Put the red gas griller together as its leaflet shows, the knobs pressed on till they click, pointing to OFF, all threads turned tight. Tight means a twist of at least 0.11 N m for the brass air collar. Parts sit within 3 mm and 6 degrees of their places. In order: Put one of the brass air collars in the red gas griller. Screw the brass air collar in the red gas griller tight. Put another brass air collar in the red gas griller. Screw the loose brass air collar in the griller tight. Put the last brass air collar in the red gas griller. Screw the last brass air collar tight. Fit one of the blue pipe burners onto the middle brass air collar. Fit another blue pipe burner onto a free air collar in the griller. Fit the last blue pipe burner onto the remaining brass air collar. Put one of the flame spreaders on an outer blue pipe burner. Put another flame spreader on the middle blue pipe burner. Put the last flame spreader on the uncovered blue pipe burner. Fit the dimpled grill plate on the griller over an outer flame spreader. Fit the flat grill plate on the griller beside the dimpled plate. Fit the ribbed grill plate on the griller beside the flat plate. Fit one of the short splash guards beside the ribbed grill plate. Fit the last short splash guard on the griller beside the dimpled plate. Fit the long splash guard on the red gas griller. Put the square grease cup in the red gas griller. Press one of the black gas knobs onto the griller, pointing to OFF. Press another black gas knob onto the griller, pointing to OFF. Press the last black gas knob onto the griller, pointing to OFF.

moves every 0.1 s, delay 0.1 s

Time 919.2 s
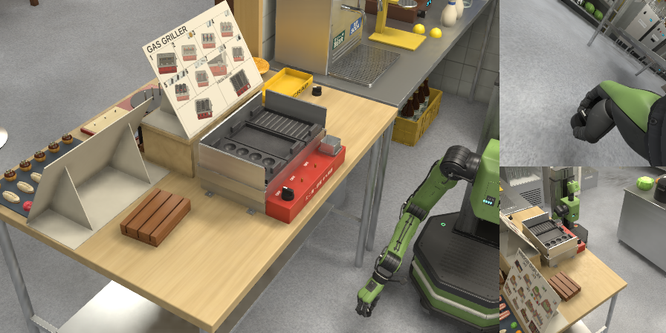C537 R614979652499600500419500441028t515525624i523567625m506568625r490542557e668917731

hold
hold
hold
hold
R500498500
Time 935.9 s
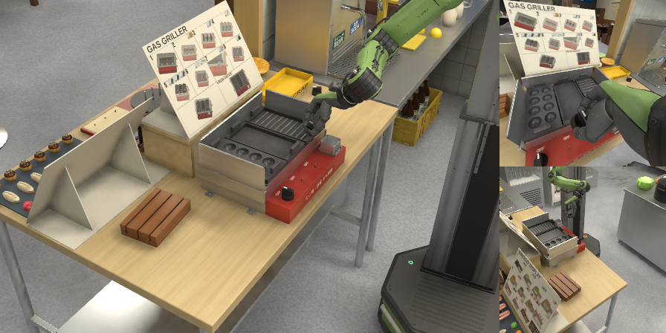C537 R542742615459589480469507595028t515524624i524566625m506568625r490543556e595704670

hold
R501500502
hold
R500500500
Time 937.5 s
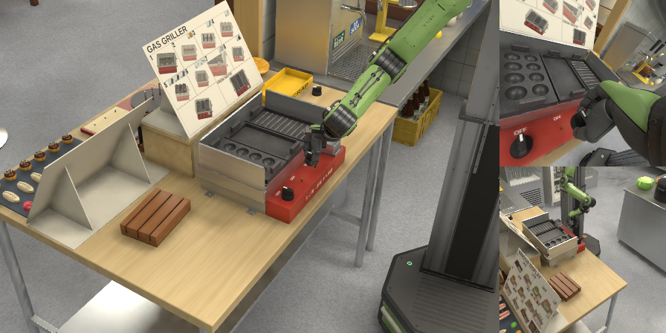C537 R543765611488599501487497599028t515524624i524566625m507568625r490543556e596708645

R500516499504507492500
R500510500502505496500
hold
hold
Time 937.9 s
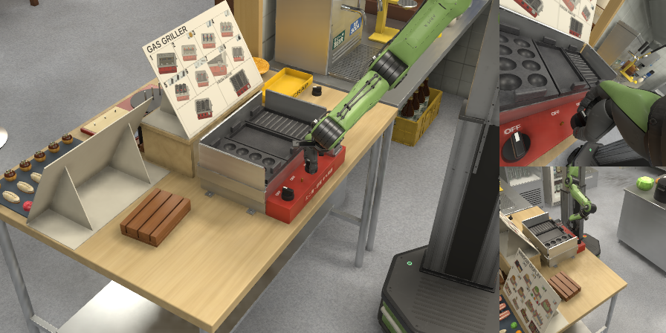C537 R543771611499600506495493600028t515524624i524566625m507568625r490543556e594706634

hold
R492506500499500500500
R484513500497500500500
R484516499497500500500
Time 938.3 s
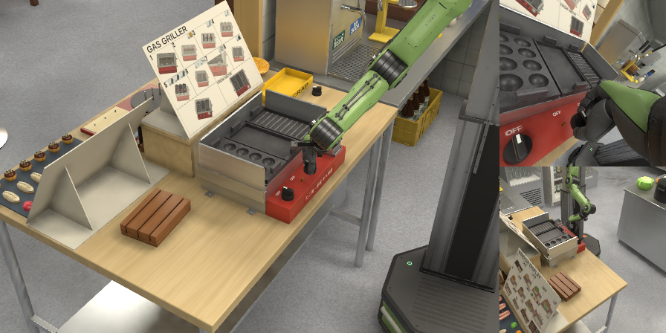C537 R541772611499600505495495600028t515524624i524566625m507568625r490543556e594705633

R489515500497500500500
R495510500498500500500
R499506500
R500504500499500500500
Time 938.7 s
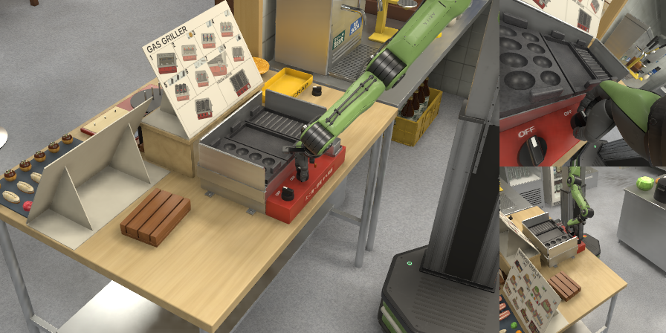C537 R537778611499600502495498600028t515524624i524566625m507568625r490543556e591703629

R500504500
R500504500
R500505500
hold
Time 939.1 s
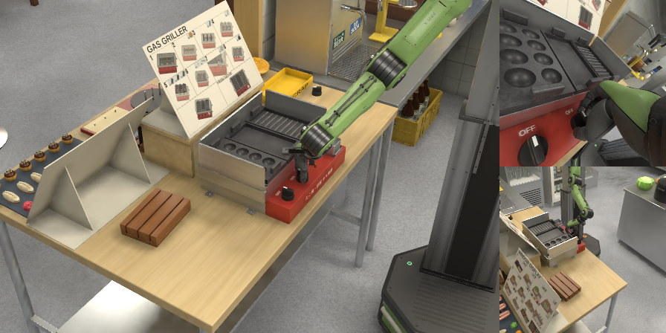C537 R537780611499600501495499600028t515524624i524566625m507568625r490543556e591702628

R501501500500500500500
hold
Rt503523493
Rt503527491i498488496m499487495
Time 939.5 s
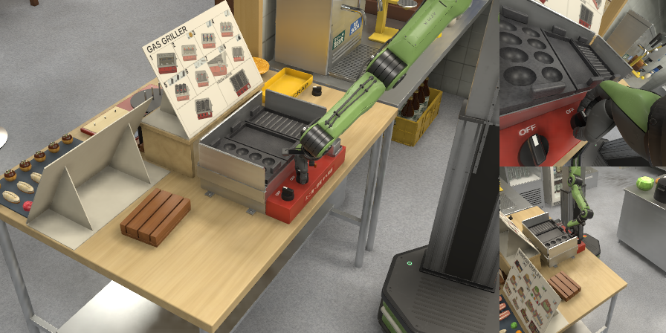C537 R537780611499600500495500600028t515524624i524566625m507568625r490543556e591702627

R500501500500501500500t504534488i497484495m499484494
R500504500t504534487
R500507500499501500500t504536486i497482494m499482493
R501509500499500500500
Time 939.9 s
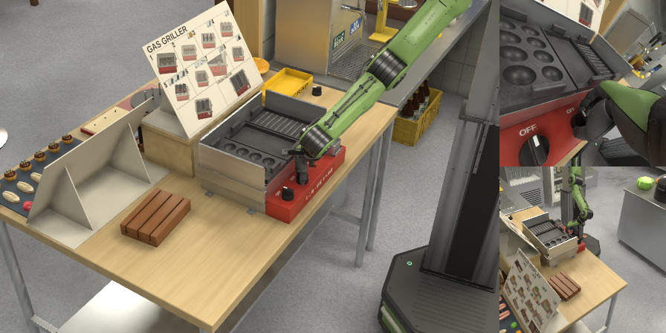C537 R537781611499600500496500600027t516525624i523567625m506568625r490543556e591702626

R501511501498500500500
R501513501
hold
hold
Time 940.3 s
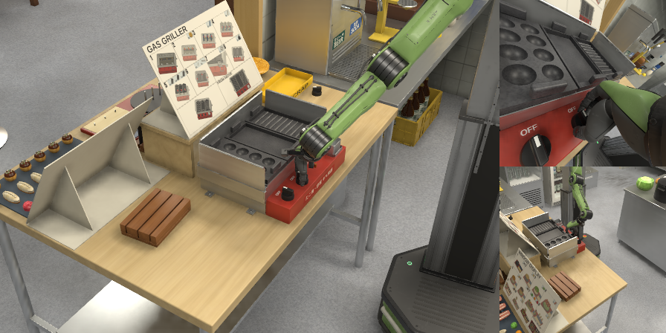C537 R536782611499600498497502600027t515525624i523566625m506568624r490543556e590700624

R501504500501499499500
R502497500502499499500
R501497500
hold
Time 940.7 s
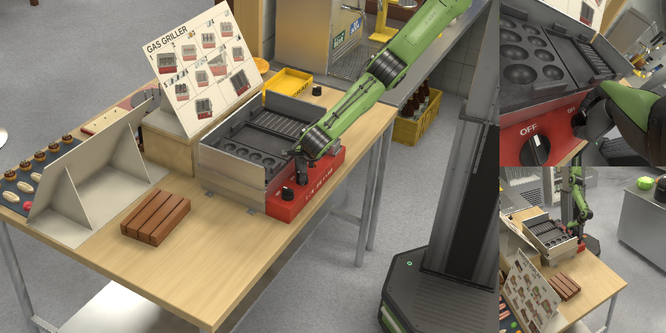C537 R536782611500600500496500600027t516525624i523566625m506568625r490543556e591702626

R502497500i499483495
hold
Rt502534487
Rt501532488i497485495m500484494
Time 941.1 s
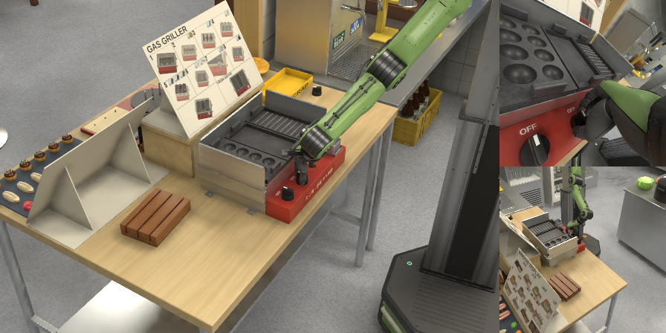C537 R537782611500600500496500600027t517525624i525566625m506568625r490543556e591702626

R501497500t501530489i497486495
R501496500t501529490i497486496m500485494
Ri498487496
Rt501528490m499486494
R501497500500500500500t501527491
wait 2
